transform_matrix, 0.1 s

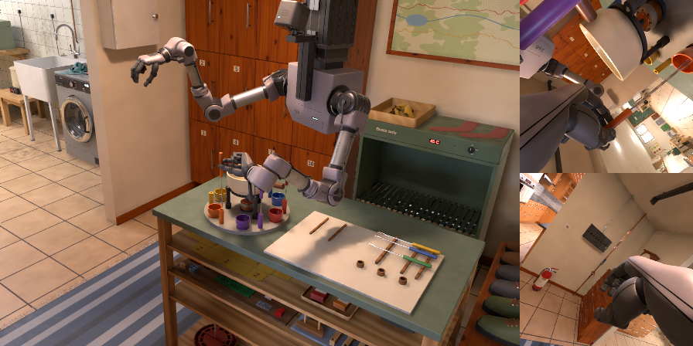R 644 -405 500, 46 -2 -89, 89 9 45, 30, tips 15 25 125, 22 69 125, 5 70 125, -11 40 66, -27 38 59. L 527 63 271, 61 -80 0, 80 61 4, 7, tips 16 -35 124, 21 -58 125, 5 -57 125, -12 -43 56, -28 -40 51. Base. Camera 1297 1401 931, -52 -75 -41, -83 56 3
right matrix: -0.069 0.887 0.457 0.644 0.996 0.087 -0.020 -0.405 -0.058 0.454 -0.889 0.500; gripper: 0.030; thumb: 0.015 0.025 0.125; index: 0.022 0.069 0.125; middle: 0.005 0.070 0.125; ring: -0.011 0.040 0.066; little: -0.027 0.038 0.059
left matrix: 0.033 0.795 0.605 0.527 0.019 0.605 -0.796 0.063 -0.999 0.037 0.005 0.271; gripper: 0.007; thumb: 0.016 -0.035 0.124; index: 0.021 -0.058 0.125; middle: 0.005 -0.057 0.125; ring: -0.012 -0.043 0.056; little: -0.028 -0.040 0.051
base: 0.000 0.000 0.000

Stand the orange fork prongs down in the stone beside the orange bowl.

right ring: -0.012 0.041 0.066
left matrix: 0.033 0.795 0.606 0.530 0.019 0.605 -0.796 0.066 -0.999 0.037 0.005 0.270; gripper: 0.000; thumb: 0.017 -0.052 0.118; index: 0.020 -0.050 0.122; middle: 0.005 -0.047 0.120; ring: -0.012 -0.042 0.056; little: -0.027 -0.040 0.051
